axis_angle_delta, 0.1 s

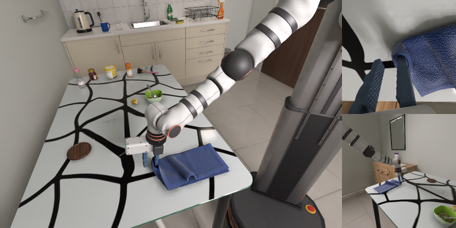R 367 -523 35, 11 -12 -99, -70 69 -16, 29. Camera 692 -250 553, -70 -40 -59, -47 88 -5

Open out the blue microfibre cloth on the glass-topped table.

position: -0.4 0.4 -0.1; rotation: -0.98 -0.19 -0.03 0.4; gripper: 3.0
